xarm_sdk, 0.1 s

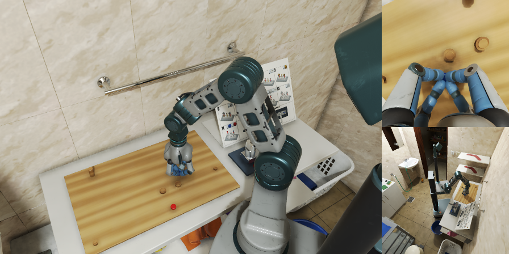R 427 -169 29, 0 0 -100, 99 -15 0, 10, tips 0 -16 153, 12 0 151, 0 12 151, -12 0 151. Base. Camera 55 463 916, 34 -66 -67, -88 -47 2
arm.set_servo_cartesian([426.6, -168.7, 29.2, -179.7, 0.0, 81.3])
arm.set_gripper_position(51)
arm.move_thumb(0.0, -16.5, 152.8)
arm.move_index(12.2, 0.0, 151.3)
arm.move_middle(0.0, 12.1, 151.4)
arm.move_ring(-11.9, 0.0, 151.1)
base.move(0.0, 0.0, 0.0)

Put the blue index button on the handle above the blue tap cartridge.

arm.set_servo_cartesian([426.6, -168.7, 25.1, -179.8, 0.0, 81.4])
arm.set_gripper_position(160)
arm.move_thumb(0.0, -24.1, 157.2)
arm.move_index(25.2, 0.0, 158.3)
arm.move_middle(0.0, 26.1, 158.4)
arm.move_ring(-25.9, 0.0, 158.1)
base.move(0.0, -0.1, 0.0)
